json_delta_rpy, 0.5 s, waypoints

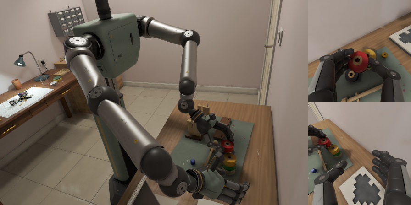R 742 -366 196, 47 67 -57, 83 -55 4, 62, tips 0 -41 145, 23 39 147, 0 39 146, -23 39 146. L 672 -133 129, 80 -19 -56, -38 -89 -25, 42, tips 0 29 145, 23 -22 145, 0 -30 146, -23 -31 146. Base. Camera 814 -811 762, -49 71 -51, 86 49 -15

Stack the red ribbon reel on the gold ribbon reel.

{"right": {"position": {"x": -0.4, "y": 0.3, "z": 0.3}, "grip": 0.50, "thumb": {"thumb_x": 0.0, "thumb_y": -0.5, "thumb_z": 0.0}, "index": {"index_x": 0.0, "index_y": -0.5, "index_z": -0.6}, "middle": {"middle_x": 0.0, "middle_y": -0.3, "middle_z": 0.0}, "ring": {"ring_x": 0.0, "ring_y": 0.5, "ring_z": -0.2}}, "left": {"position": {"x": 9.0, "y": -18.8, "z": -1.6}, "rotation": {"roll": 0.0, "pitch": -0.5, "yaw": 0.0}, "grip": 0.21, "thumb": {"thumb_x": 0.0, "thumb_y": -11.1, "thumb_z": -2.5}, "index": {"index_x": 0.0, "index_y": 0.1, "index_z": 0.1}, "middle": {"middle_x": 0.0, "middle_y": 7.6, "middle_z": -1.5}, "ring": {"ring_x": 0.0, "ring_y": 10.4, "ring_z": -2.1}}}
